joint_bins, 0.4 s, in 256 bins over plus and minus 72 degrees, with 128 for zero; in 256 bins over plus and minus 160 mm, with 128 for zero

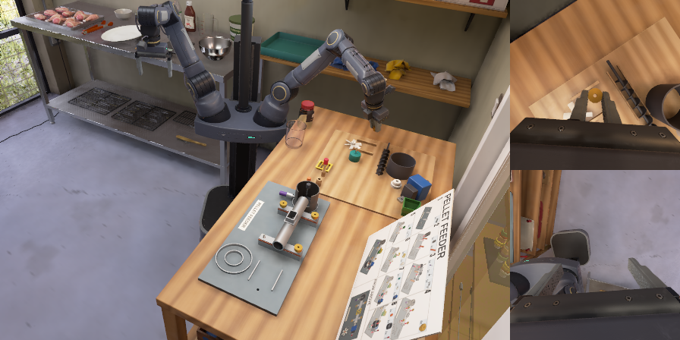R joints -34 -13 -26 89 -26 105 3, 298 -341 249, 0 0 -100, 0 -100 0, 110. L joints 63 20 44 76 -54 89 102, 357 579 111, -22 30 -93, 86 51 -4, 22. Torso joints 586. Base. Camera 1711 129 910, -78 -2 -62, -7 100 5

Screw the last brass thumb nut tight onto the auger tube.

128 129 127 128 128 128 127 255 127 128 128 128 128 128 128 3 128 153 121 125
